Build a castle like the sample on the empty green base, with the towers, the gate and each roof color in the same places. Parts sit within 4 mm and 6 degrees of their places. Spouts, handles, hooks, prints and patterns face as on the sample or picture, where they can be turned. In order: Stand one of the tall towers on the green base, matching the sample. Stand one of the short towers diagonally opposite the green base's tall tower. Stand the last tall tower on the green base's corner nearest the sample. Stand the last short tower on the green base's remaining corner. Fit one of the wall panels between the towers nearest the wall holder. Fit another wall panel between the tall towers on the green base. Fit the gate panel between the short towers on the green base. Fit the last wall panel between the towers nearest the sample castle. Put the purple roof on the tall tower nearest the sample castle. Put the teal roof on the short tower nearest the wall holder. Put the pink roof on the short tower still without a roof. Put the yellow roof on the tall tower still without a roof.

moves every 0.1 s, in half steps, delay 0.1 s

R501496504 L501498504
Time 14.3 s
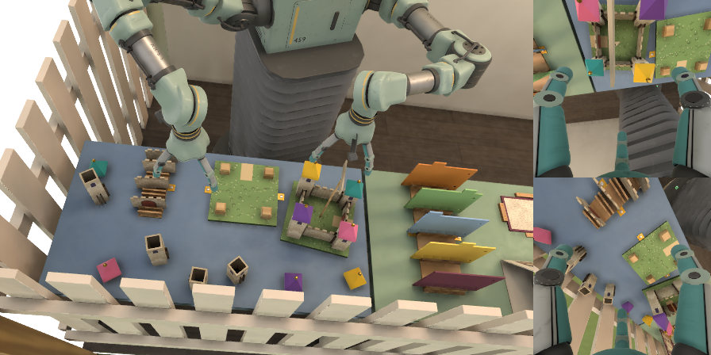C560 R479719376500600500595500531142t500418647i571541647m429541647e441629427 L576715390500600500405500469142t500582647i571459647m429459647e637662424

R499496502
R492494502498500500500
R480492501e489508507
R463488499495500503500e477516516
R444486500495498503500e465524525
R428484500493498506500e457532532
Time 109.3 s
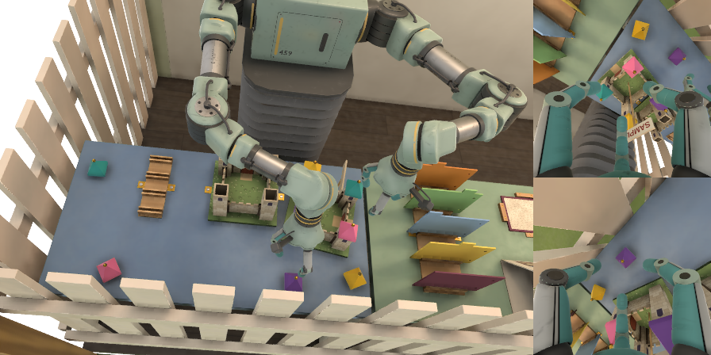C560 R548739325500595469485531594068t500458646i536521647m464521646e492682386 L593710357500600500457500410068t500542647i536479647m464479647e650664396

R510586491492520494500e533556506
R504564499e520536505
R500542502
R501522504498502499500
hold
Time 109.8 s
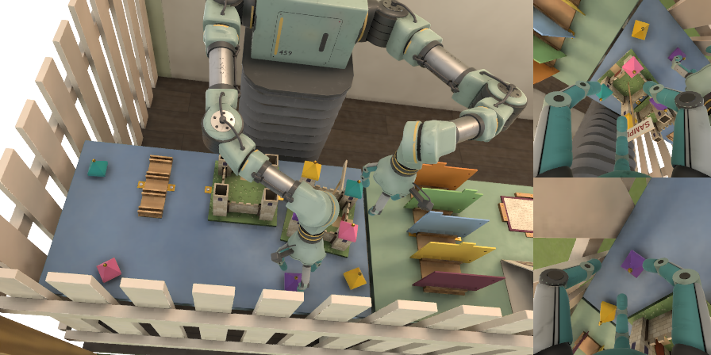C560 R552755321499593464501536593068t500458646i536521647m464521646e498692387 L593710357500600500457500410068t500542647i536479647m464479647e650664396

hold
hold
R497496503
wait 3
R495496503
hold
hold
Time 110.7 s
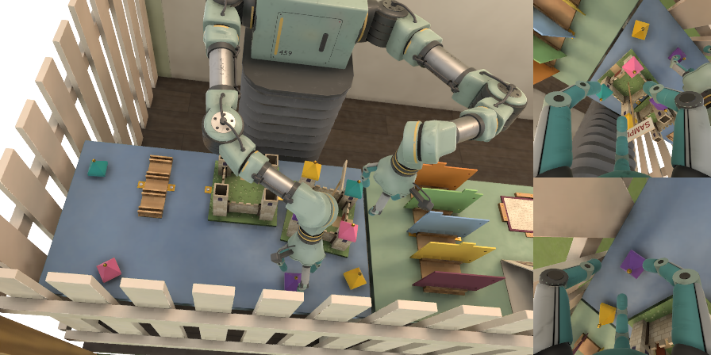C560 R552757321499593464502536593068t500458646i536521647m464521646e498693387 L593710357500600500457500410068t500542647i536479647m464479647e650664396

hold
R495508503
R495522503
R495546505502500500500
R497562503
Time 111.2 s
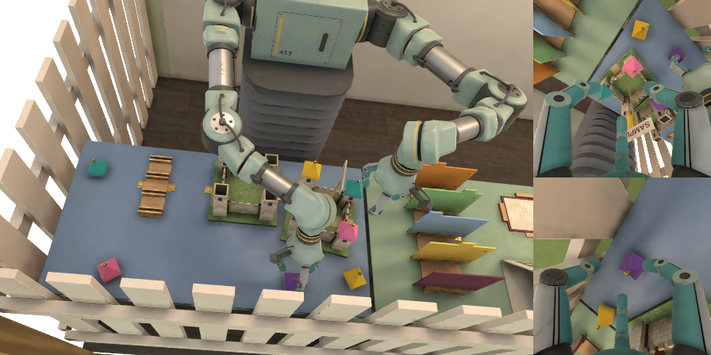C560 R551758321499593464502536593068t500458646i536521647m464521646e497694388 L593710357500600500457500410068t500542647i536479647m464479647e650664396

R499572504
R499570502
R499556504
R497540503t500504500i496498500m503498500
R497522505t500512500i489494500m510494500
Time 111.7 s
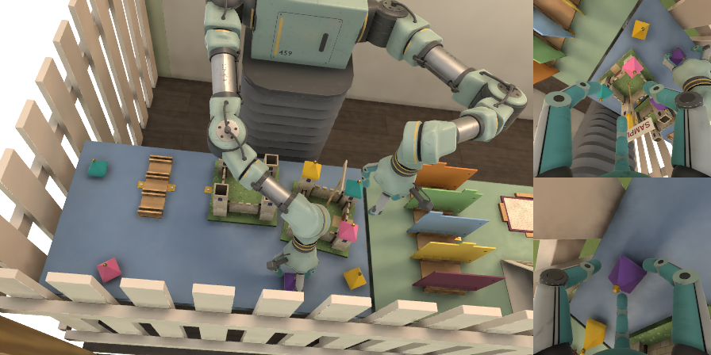C560 R551772321499594465502535594068t500458646i536521647m464521646e500702389 L593710357500600500457500410068t500542647i536479647m464479647e650664396

R497512503i489494500m510494500
Rt500511500i490494500m510494500
Rt500499499i497499498m503500499
Rt500499499i494498497m505499498
R499500502
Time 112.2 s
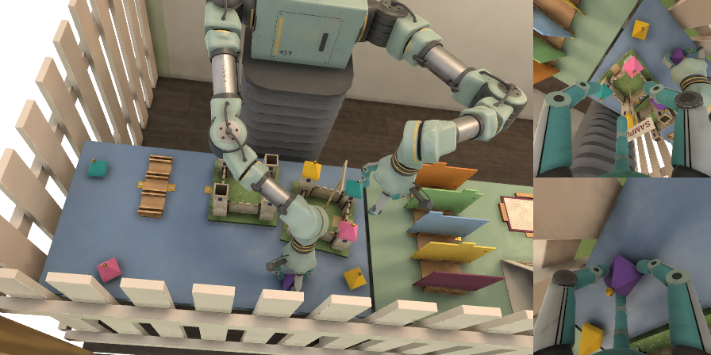C560 R551774321499594465502535594050t500470646i530515647m469515647e501704390 L593710357500600500457500410068t500542647i536479647m464479647e650664396

hold
R499496504
R499486504
R499470502
R497442503
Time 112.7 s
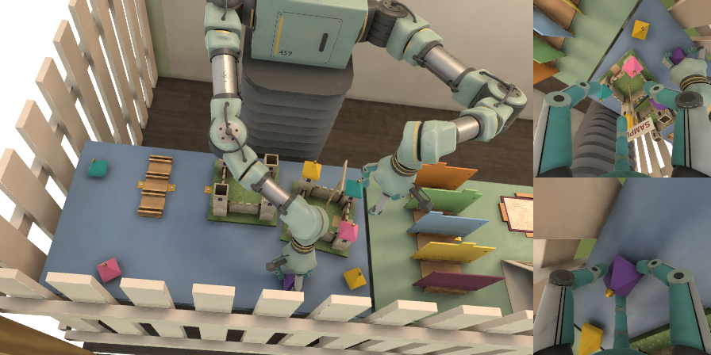C560 R551774321499594465502535594049t500469645i530514646m469515646e501704390 L593710357500600500457500410068t500542647i536479647m464479647e650664396

R491416506
R474394519
R453384535
R429390555
R413402570500502500500
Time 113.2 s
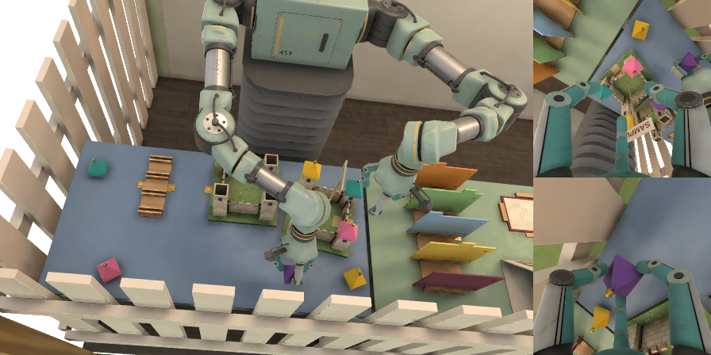C560 R547757324499593464502536593049t500469645i530514646m469515646e493694388 L593710357500600500457500410068t500542647i536479647m464479647e650664396

R404416586
R407426598
R425428610
R448430621502502500500
R477432630e447462518
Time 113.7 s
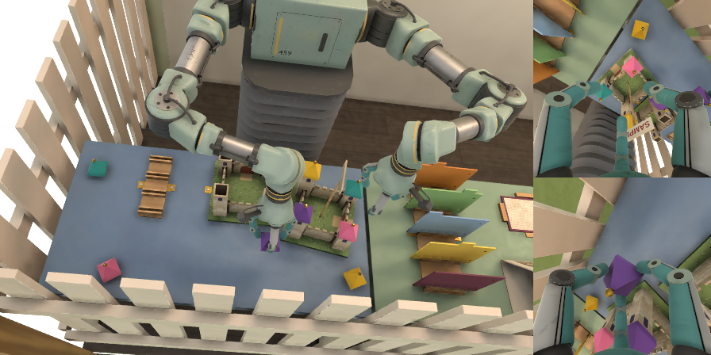C560 R530741342499593464503536593049t500469645i530514646m469515646e468682390 L593710357500600500457500410068t500542647i536479647m464479647e650664396

R499436634502504500500
R515448632
R521464621
R520494594500502502500
R514520563
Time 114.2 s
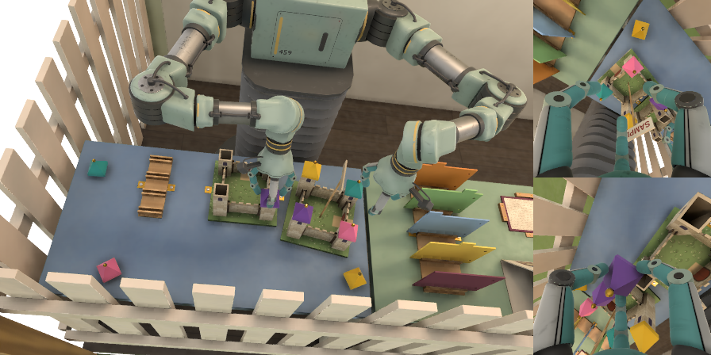C560 R530730367499593464505536593049t500469645i530514646m469515646e461675393 L593710357500600500457500410068t500542647i536479647m464479647e650664396

R506534533
R502534516
hold
R499510504
hold
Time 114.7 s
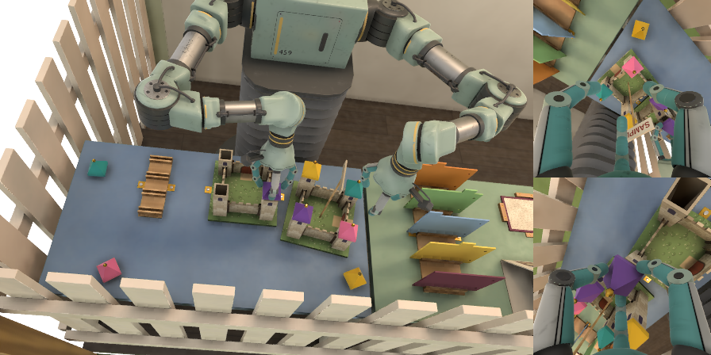C560 R532736372498593464505536593049t500469645i530514646m469515646e463677392 L593710357500600500457500410068t500542647i536479647m464479647e650664396

hold
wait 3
R500498500
hold
hold
hold
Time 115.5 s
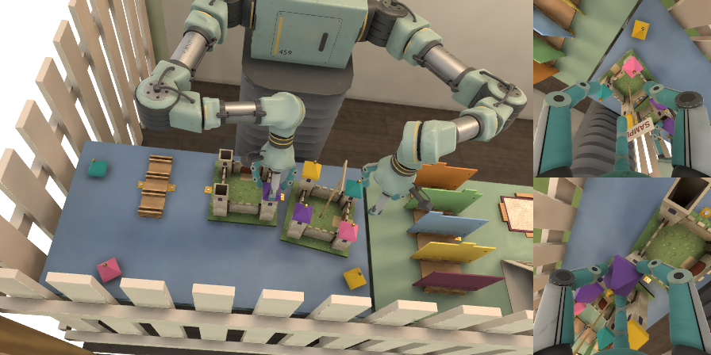C560 R532736372498593464505536593049t500469645i530514646m469515646e463678392 L593710357500600500457500410068t500542647i536479647m464479647e650664396

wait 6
R501502506501504498500
R502506510501508496500
R502510510
R500514508499504496500t500499500i495500499m504500499
R499518504t500499500m505500499
R499522502t500501500i494499499
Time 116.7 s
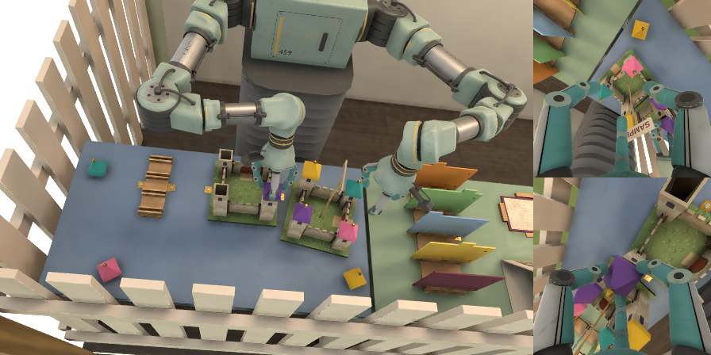C560 R532738373499594465509535593050t500469645i530514646m469515646e463679392 L593710357500600500457500410068t500542647i536479647m464479647e650664396

R499522502t500501500m506499499
R499516502
R499508502
R500502502
hold
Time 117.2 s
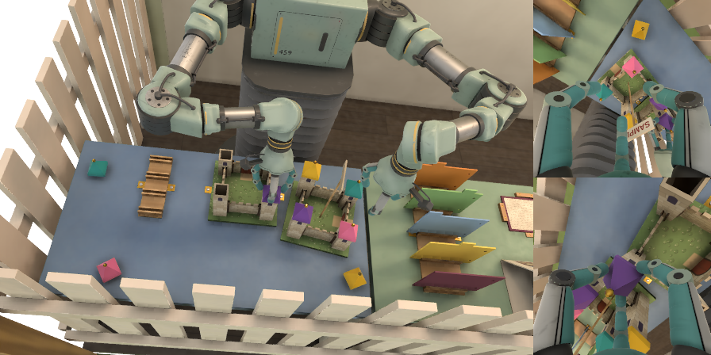C560 R532742373499594465509535593049t500469645i529514646m469515646e463683392 L593710357500600500457500410068t500542647i536479647m464479647e650664396

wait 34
R499498502
Rt500497500i497502499m503501499
Rt500492501i503505500m498504500
Rt500490501i506507501m495506501
Rt500492501i506506501
R499494502
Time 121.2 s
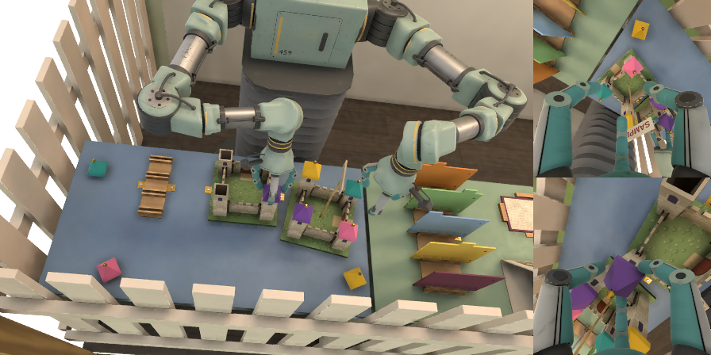C560 R533742373499594465509535593059t500462646i532518646m467518646e463683392 L593710357500600500457500410068t500542647i536479647m464479647e650664396

R499484502
R499470502
R493442504
R483416506
R453404512502500501500
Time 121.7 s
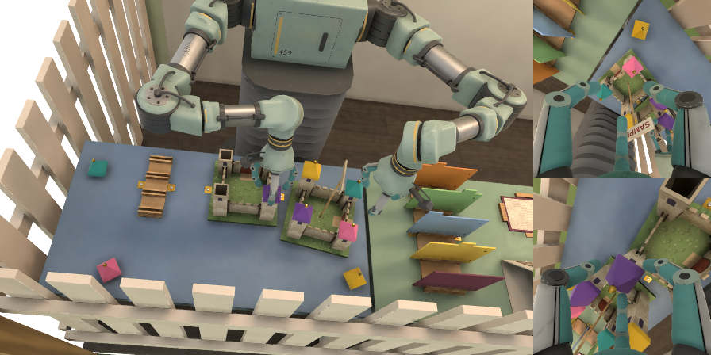C560 R532738373499594465509535593067t500458647i536521647m464521647e463680392 L593710357500600500457500410068t500542647i536479647m464479647e650664396

R424412519506500500500
R391438528508498500500
R368466534510498499500
R357492537513498501500
R352510536515498500500
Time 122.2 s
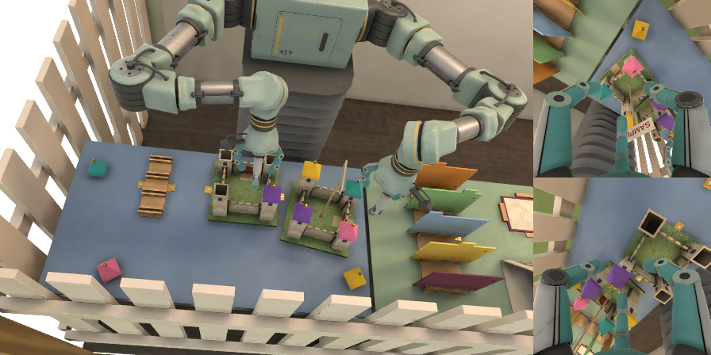C560 R518724377499595468508532594067t500458647i536521647m464521647e448670399 L593710357500600500457500410068t500542647i536479647m464479647e650664396

R355522537517496502500
R357528537517496502500
R359532536517496502500
R359532536517496502500
R356534535519496501500
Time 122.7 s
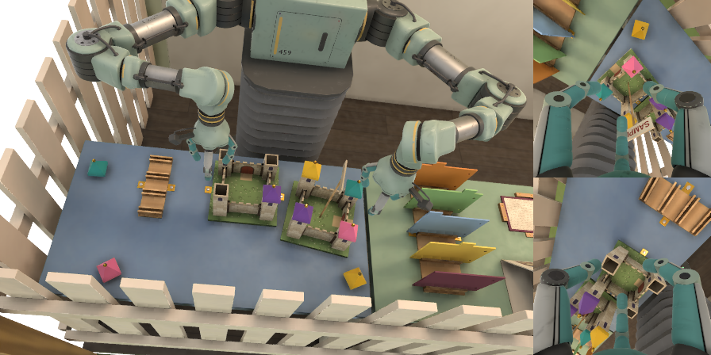C560 R488728384499598478506522597067t500458647i536521647m464521647e423674421 L593710357500600500457500410068t500542647i536479647m464479647e650664396

R356532535518496499500
R356532535516498500500
R357532537516498500500
R359532536517496502500
R359532536517496502500
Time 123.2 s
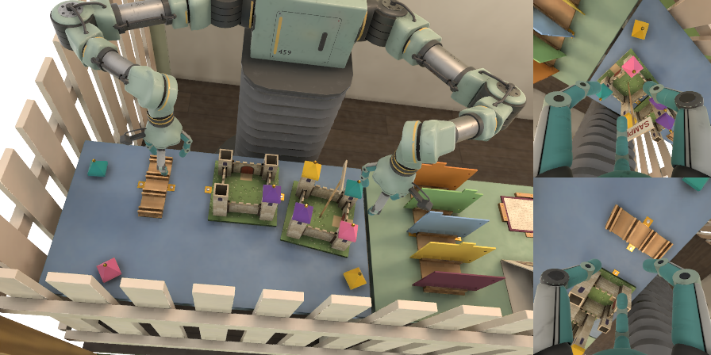C560 R459735391500600490504510599067t500458647i536521647m464521647e409677446 L593710357500600500457500410068t500542647i536479647m464479647e650664396

R359532536517496502500
R359532536516496500500
R359536536515496500500
R360538536513496501500
R366542534511498501500
